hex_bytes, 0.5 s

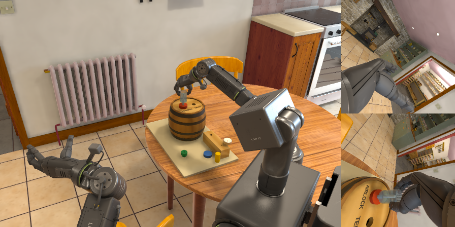R 65 695 1302, 3 92 40, -100 -1 9, 28, tips 13 19 104, 20 59 105, 6 59 105, -9 35 47, -18 35 43. L -300 475 614, -43 -11 90, 90 -3 43, 81, tips 13 10 103, 18 -89 104, 3 -89 105, -11 -90 102, -24 -88 86. Base. Camera 949, 0 53 85, 100 0 0

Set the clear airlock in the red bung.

820805837800800800D6E7FF7E380B800800800800800800800800800800800800800800800800800800000800800800800800800800800800800800800800800800800800800
